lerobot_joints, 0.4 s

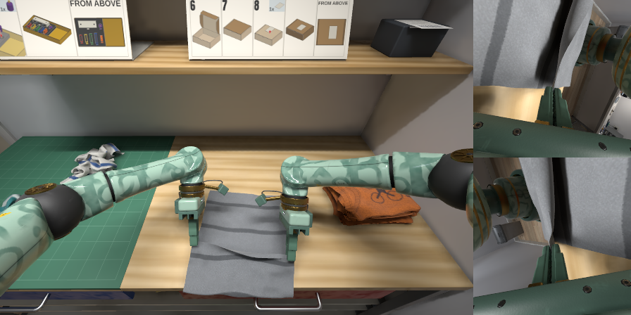R joints 86 25 -114 82 151 -99 -10, 361 -138 833, -67 6 -74, 75 0 -67, 2. L joints 70 19 -86 67 147 -128 5, 398 115 833, -68 -4 -74, -74 0 68, 2. Torso joints 326. Base. Head 0 43. Camera 154 0 1367, 73 0 -68, 0 -100 0
{"right_j1.pos": 86.1, "right_j2.pos": 25.5, "right_j3.pos": -114.2, "right_j4.pos": 81.9, "right_j5.pos": 151.0, "right_j6.pos": -99.0, "right_j7.pos": -10.5, "right_grip.pos": 2, "left_j1.pos": 70.3, "left_j2.pos": 19.1, "left_j3.pos": -85.9, "left_j4.pos": 66.7, "left_j5.pos": 147.4, "left_j6.pos": -128.1, "left_j7.pos": 5.4, "left_grip.pos": 2, "t1.pos": 325.6, "forward.pos": 0.0, "left.pos": 0.0, "turn_left.pos": 0.0, "pan.pos": 0.1, "tilt.pos": 43.0}

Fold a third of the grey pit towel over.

{"right_j1.pos": 79.9, "right_j2.pos": 18.8, "right_j3.pos": -112.0, "right_j4.pos": 66.2, "right_j5.pos": 156.6, "right_j6.pos": -111.0, "right_j7.pos": -11.4, "right_grip.pos": 3, "left_j1.pos": 69.7, "left_j2.pos": 7.3, "left_j3.pos": -88.4, "left_j4.pos": 42.0, "left_j5.pos": 153.0, "left_j6.pos": -137.3, "left_j7.pos": -1.1, "left_grip.pos": 3, "t1.pos": 326.7, "forward.pos": 0.0, "left.pos": -0.1, "turn_left.pos": 0.0, "pan.pos": 0.1, "tilt.pos": 43.0}
